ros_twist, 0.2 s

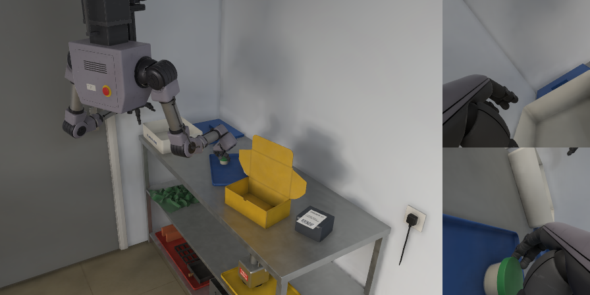R 553 -219 890, 54 -6 -84, 23 97 7, 54, tips 15 12 124, 24 82 125, 5 81 125, -11 40 64, -27 38 58. L 519 301 1034, 49 -10 -87, -85 18 -50, 96, tips 15 12 123, 26 -105 124, 5 -106 125, -16 -106 122, -40 -102 103. Base. Camera -1144 -1204 1876, 78 46 -43, 52 -86 2

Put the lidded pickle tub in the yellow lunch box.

right_twist: {linear: {x: 0.000, y: 0.000, z: 0.020}, angular: {x: 0.00, y: 0.00, z: 0.00}}
right_gripper: {position: 0.038}
right_thumb: {thumb_x: 0.001, thumb_y: 0.013, thumb_z: -0.002}
right_index: {index_x: -0.005, index_y: -0.013, index_z: 0.002}
right_middle: {middle_x: 0.000, middle_y: -0.012, middle_z: -0.002}
right_ring: {ring_x: 0.000, ring_y: 0.000, ring_z: -0.006}
right_little: {little_x: 0.000, little_y: 0.000, little_z: 0.000}
left_twist: {linear: {x: 0.000, y: 0.000, z: 0.000}, angular: {x: 0.00, y: 0.00, z: 0.00}}
left_gripper: {position: 0.096}
left_thumb: {thumb_x: 0.000, thumb_y: 0.000, thumb_z: 0.000}
left_index: {index_x: 0.000, index_y: 0.000, index_z: 0.000}
left_middle: {middle_x: 0.000, middle_y: 0.000, middle_z: 0.000}
left_ring: {ring_x: 0.000, ring_y: 0.000, ring_z: 0.000}
left_little: {little_x: 0.000, little_y: 0.000, little_z: 0.000}
cmd_vel: {linear: {x: 0.000, y: 0.000}, angular: {z: 0.00}}
